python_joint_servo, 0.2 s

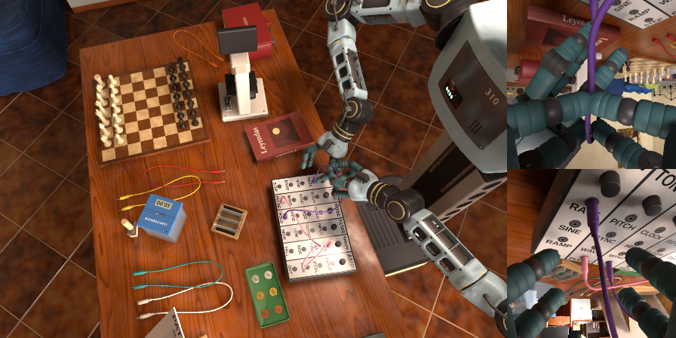R joints 51 50 -95 127 11 -60 -16, 406 -73 890, 56 30 -77, -40 92 6, 49, tips 18 -32 131, 19 34 131, -19 31 131, -19 -31 131. L joints 32 50 -75 128 -158 29 115, 374 -26 953, 40 -77 -50, 88 47 0, 0, tips 19 4 110, 19 -6 110, -19 -7 129, -19 6 129. Torso joints 775. Base. Camera 688 334 1874, -10 -43 -90, -96 27 -2
right.servo_j([0.889, 0.872, -1.661, 2.224, 0.185, -1.043, -0.273])
right.gripper.move(0.049)
right.move_thumb(0.018, -0.032, 0.131)
right.move_index(0.019, 0.034, 0.131)
right.move_middle(-0.019, 0.031, 0.131)
right.move_ring(-0.019, -0.031, 0.131)
left.servo_j([0.551, 0.872, -1.302, 2.230, -2.766, 0.507, 2.000])
left.gripper.move(0.000)
left.move_thumb(0.019, 0.004, 0.110)
left.move_index(0.019, -0.006, 0.110)
left.move_middle(-0.019, -0.007, 0.129)
left.move_ring(-0.019, 0.006, 0.129)
torso.move(0.775)
base.move(0.000, 0.000, 0.000)

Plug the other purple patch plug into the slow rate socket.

right.servo_j([0.992, 0.930, -1.597, 2.310, 0.360, -1.086, -0.347])
right.gripper.move(0.048)
right.move_thumb(0.018, -0.032, 0.130)
right.move_index(0.019, 0.032, 0.131)
right.move_ring(-0.019, -0.032, 0.131)
left.servo_j([0.552, 0.872, -1.302, 2.229, -2.766, 0.507, 2.000])
left.move_thumb(0.019, -0.010, 0.097)
left.move_index(0.019, 0.015, 0.088)
left.move_middle(-0.019, -0.003, 0.128)
left.move_ring(-0.019, 0.003, 0.128)
